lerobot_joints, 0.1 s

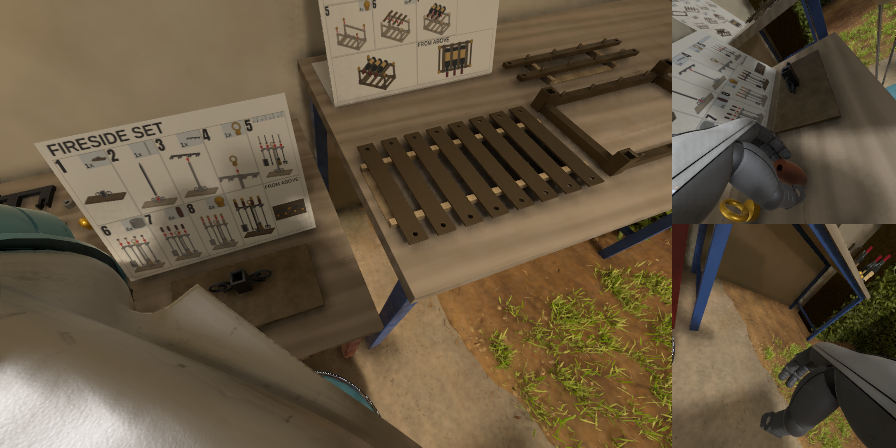R joints -60 34 9 101 27 8 8, 100 -419 520, 0 0 -100, 100 -1 0, 50, tips 15 14 125, 21 80 125, 4 79 125. L joints -49 -2 66 119 86 -75 -68, 57 453 668, -13 -6 -99, -98 15 12, 41, tips 15 -19 124, 22 -74 125, 4 -75 125. Torso joints 166. Base. Head 33 59. Camera 190 37 1202, 44 28 -85, 54 -84 0
{"right_j1.pos": -59.5, "right_j2.pos": 33.7, "right_j3.pos": 8.8, "right_j4.pos": 100.9, "right_j5.pos": 26.9, "right_j6.pos": 7.8, "right_j7.pos": 8.1, "right_grip.pos": 52, "right_thumb_x.pos": 15.1, "right_thumb_y.pos": 14.3, "right_thumb_z.pos": 124.5, "right_index_x.pos": 21.0, "right_index_y.pos": 79.5, "right_index_z.pos": 125.2, "right_middle_x.pos": 4.2, "right_middle_y.pos": 79.1, "right_middle_z.pos": 125.1, "left_j1.pos": -49.3, "left_j2.pos": -2.1, "left_j3.pos": 66.3, "left_j4.pos": 119.0, "left_j5.pos": 85.8, "left_j6.pos": -74.6, "left_j7.pos": -68.1, "left_grip.pos": 42, "left_thumb_x.pos": 14.8, "left_thumb_y.pos": -18.9, "left_thumb_z.pos": 124.5, "left_index_x.pos": 21.5, "left_index_y.pos": -74.5, "left_index_z.pos": 125.5, "left_middle_x.pos": 3.9, "left_middle_y.pos": -74.6, "left_middle_z.pos": 124.9, "t1.pos": 166.1, "forward.pos": 0.0, "left.pos": 0.0, "turn_left.pos": 0.0, "pan.pos": 32.8, "tilt.pos": 58.7}

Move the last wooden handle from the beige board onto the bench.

{"right_j1.pos": -59.5, "right_j2.pos": 33.7, "right_j3.pos": 8.8, "right_j4.pos": 100.9, "right_j5.pos": 26.9, "right_j6.pos": 7.8, "right_j7.pos": 8.2, "right_grip.pos": 52, "right_thumb_x.pos": 15.2, "right_thumb_y.pos": 14.1, "right_thumb_z.pos": 124.5, "right_index_x.pos": 21.0, "right_index_y.pos": 79.9, "right_index_z.pos": 125.6, "right_middle_x.pos": 4.2, "right_middle_y.pos": 79.5, "right_middle_z.pos": 125.2, "left_j1.pos": -52.8, "left_j2.pos": -1.4, "left_j3.pos": 67.5, "left_j4.pos": 121.7, "left_j5.pos": 88.8, "left_j6.pos": -74.0, "left_j7.pos": -66.0, "left_grip.pos": 43, "left_thumb_x.pos": 14.9, "left_thumb_y.pos": -18.4, "left_thumb_z.pos": 124.5, "left_index_x.pos": 21.5, "left_index_y.pos": -74.3, "left_index_z.pos": 125.4, "left_middle_x.pos": 3.9, "left_middle_y.pos": -74.3, "left_middle_z.pos": 124.8, "t1.pos": 166.1, "forward.pos": 0.0, "left.pos": 0.0, "turn_left.pos": 0.0, "pan.pos": 32.8, "tilt.pos": 58.7}
